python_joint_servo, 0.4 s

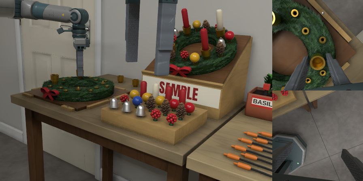R joints -19 125 25 120 -61 76 -140, 456 -393 269, 0 0 -100, 0 -100 0, 128. L joints 90 72 -95 116 -92 85 37, 499 428 76, 0 -1 -100, 11 99 -1, 46. Torso joints 622. Base. Camera 230 -881 358, 38 89 -26, 92 -38 4
right.servo_j([-0.340, 2.173, 0.439, 2.103, -1.059, 1.320, -2.440])
right.gripper.move(0.128)
left.servo_j([1.564, 1.264, -1.650, 2.026, -1.610, 1.485, 0.651])
left.gripper.move(0.046)
torso.move(0.622)
base.move(0.000, 0.000, 0.000)

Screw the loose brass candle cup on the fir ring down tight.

left.servo_j([1.550, 1.259, -1.633, 2.024, -1.617, 1.498, 1.684])
